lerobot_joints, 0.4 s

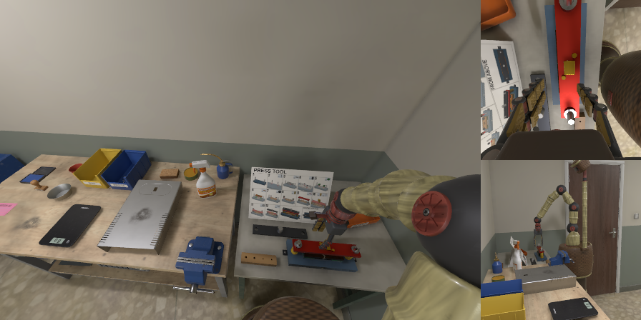R joints 21 -5 29 120 2 35 70, 394 -137 1001, 1 1 -100, -100 5 -1, 64. Torso joints 255. Base. Camera 58 194 1752, 73 3 -68, 5 -100 0
{"j1.pos": 21.4, "j2.pos": -4.6, "j3.pos": 29.3, "j4.pos": 120.2, "j5.pos": 1.5, "j6.pos": 34.7, "j7.pos": 70.1, "grip.pos": 49, "t1.pos": 255.0, "forward.pos": 0.0, "left.pos": 0.0, "turn_left.pos": 0.0}

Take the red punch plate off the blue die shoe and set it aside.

{"j1.pos": 26.9, "j2.pos": -4.6, "j3.pos": 29.9, "j4.pos": 120.8, "j5.pos": 0.3, "j6.pos": 34.0, "j7.pos": 65.6, "grip.pos": 49, "t1.pos": 255.0, "forward.pos": 0.1, "left.pos": -0.1, "turn_left.pos": 0.0}
